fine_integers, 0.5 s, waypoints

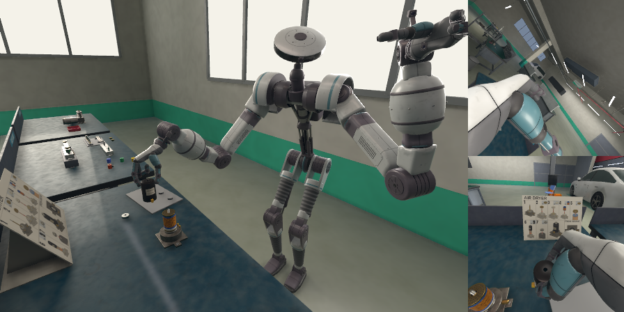R 821 -297 184, 23 41 -88, 85 -52 -2, 34, tips 21 20 153, 22 93 154, 9 56 79. L 557 523 741, 94 -35 -2, -35 -93 -13, 119, tips 21 13 152, 30 -130 154, 6 -130 154. Base. Camera 1276 626 667, -69 -63 -35, -67 74 0
82133,-29735,18365,-24701,-13803,-5984,3407,2145,2005,15312,2161,9348,15450,887,5557,7877,55653,52269,74094,20796,-5129,20791,11900,2138,1350,15194,2992,-12956,15361,576,-13007,15449,0,0,0

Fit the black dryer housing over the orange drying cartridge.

85243,-23873,20727,-18828,-19840,-4536,1893,2248,3968,14954,2448,7305,15067,887,5559,7867,55651,52291,74085,20797,-5127,20789,11900,2134,1349,15194,2991,-12955,15362,576,-13005,15449,-5,13,1
